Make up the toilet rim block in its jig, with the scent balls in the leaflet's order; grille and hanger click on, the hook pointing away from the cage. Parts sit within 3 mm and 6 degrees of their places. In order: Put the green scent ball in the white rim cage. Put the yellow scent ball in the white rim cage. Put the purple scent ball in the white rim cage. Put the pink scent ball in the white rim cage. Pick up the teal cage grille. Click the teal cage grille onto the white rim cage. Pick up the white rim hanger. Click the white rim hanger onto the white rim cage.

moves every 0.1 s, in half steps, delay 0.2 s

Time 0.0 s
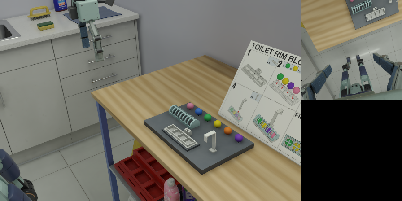C529 R446598512500600500542500409138e369487495

hold
B501499500
B502495500
B505490500
B508485501
B510481501
B512476501
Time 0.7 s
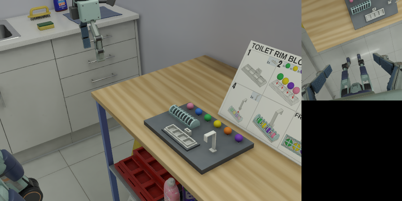C529 R448598510500600500542500409138e372487493

B513473500
B515470501
B517467501
B518465501
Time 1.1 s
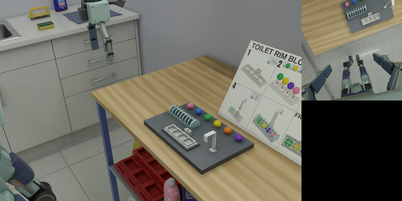C529 R458598503500600500542500409138e382487485

B518463501
B518463501
B518464501
B518464501
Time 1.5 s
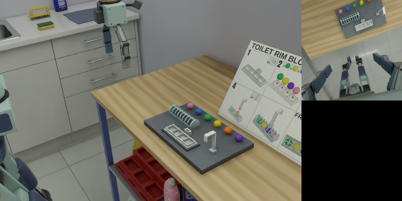C529 R471598493500600500543500410138e396487474

B518465501
B517467501
B515470501
B513473501
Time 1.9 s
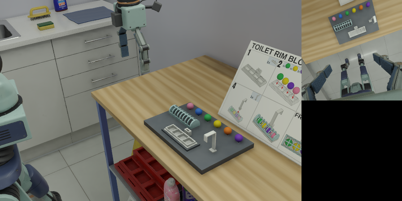C529 R485598482500600500543500410138e409487464

B512477501
B510481500
B507485500
B505490500
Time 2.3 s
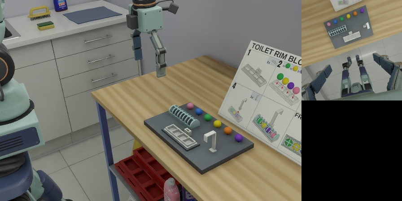C529 R495598475500600500543500410138e419487457

B503495500
hold
hold
hold
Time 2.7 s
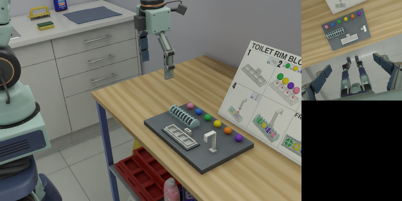C529 R498598472500600500543500410138e421487455

hold
R502502502500502500460
R514512509500510500460
R529526521500520500460
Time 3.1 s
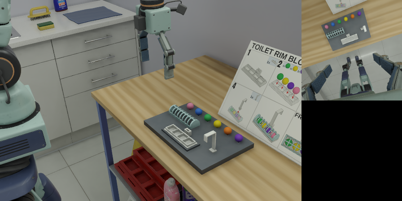C529 R498598473500600500543500410138e421487455

R545542531500532500460
R557552539500542500460
R562556542500548500460
R562558544500550500460
